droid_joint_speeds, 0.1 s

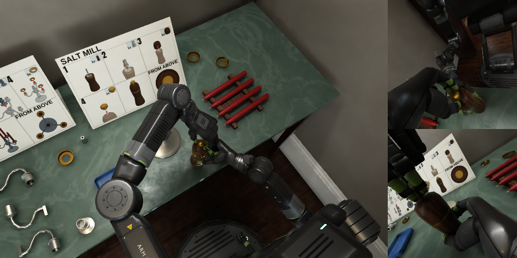R joints -5 10 -12 124 -151 42 -121, 437 -55 61, 32 88 -34, 94 -34 0, 38, tips 15 21 124, 23 72 125, 6 74 125, -10 43 56, -22 42 51. L joints 93 6 -82 64 124 -93 -82, 439 -55 177, 0 1 -100, 80 60 0, 22, tips 15 -28 124, 25 -65 126, 6 -64 125, -10 -41 66, -21 -39 60. Torso joints 274. Base. Camera 170 187 1055, 33 -25 -91, -50 -86 6

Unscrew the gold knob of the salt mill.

[0.00, 0.00, 0.00, 0.00, 0.01, 0.00, 0.00, 0.76, 0.000, 0.000, 0.000, 0.000, 0.000, 0.000, 0.000, 0.000, 0.000, 0.000, 0.000, 0.000, 0.000, 0.000, 0.000, 0.03, 0.00, -0.02, 0.06, -0.05, 0.07, 0.13, 0.93, 0.010, -0.102, -0.018, -0.011, 0.050, -0.016, 0.000, 0.028, -0.018, 0.000, 0.000, 0.000, 0.000, 0.000, 0.000, 0.000, 0.000, 0.000, 0.00]
